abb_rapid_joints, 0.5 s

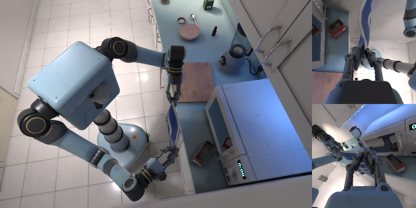R joints 34 -8 97 -108 87 -19, 534 29 357, 17 98 -8, 85 -18 -49, 2. L joints 35 41 132 85 -107 12, 399 214 344, 33 -55 -77, -73 -66 17, 2. Torso joints 562. Camera 592 -164 1147, -28 36 -89, 81 59 -2
T_ROB_R: MoveAbsJ [34.5,-7.8,97.4,-107.6,87.0,-18.6], vmax, fine, tool0;
T_ROB_R: g_MoveTo 1.9;
T_ROB_L: MoveAbsJ [34.8,40.8,132.3,85.1,-107.0,11.8], vmax, fine, tool0;
T_ROB_L: g_MoveTo 1.9;
Set_torso [561.5];

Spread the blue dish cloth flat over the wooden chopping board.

T_ROB_R: MoveAbsJ [31.3,-9.6,78.8,-103.9,93.2,-23.3], vmax, fine, tool0;
T_ROB_R: g_MoveTo 1.4;
T_ROB_L: MoveAbsJ [14.1,46.0,132.5,78.3,-101.5,-1.7], vmax, fine, tool0;
T_ROB_L: g_MoveTo 0.0;
